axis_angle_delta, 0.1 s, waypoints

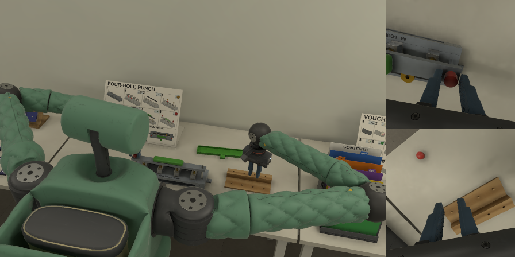R 600 -399 173, 0 0 -100, 34 94 0, 22. L 664 152 122, 0 0 -100, 0 100 0, 28. Base. Camera -670 -395 1296, 79 16 -59, 21 -98 2

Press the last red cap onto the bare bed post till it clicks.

right position: 0.0 0.0 0.0
left position: 0.1 0.0 0.0; rotation: -0.11 -0.01 -0.99 0.8
base: 0.0 0.0 0.0
